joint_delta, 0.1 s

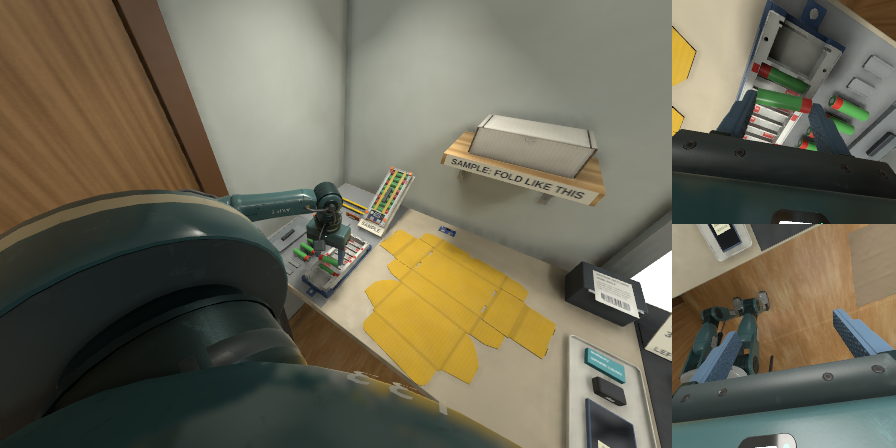R joints 30 107 -6 123 -64 102 -150, 284 -394 366, 0 0 -100, 0 -100 0, 110. L joints 12 67 -24 109 -115 88 -131, 370 394 68, 0 0 -100, -37 93 0, 63. Torso joints 444. Base. Head 47 41. Camera 87 62 578, 51 55 -66, 73 -68 0

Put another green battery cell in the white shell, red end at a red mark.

R502500499500500500500500 L524492474495496499388492 B500500500 E500500
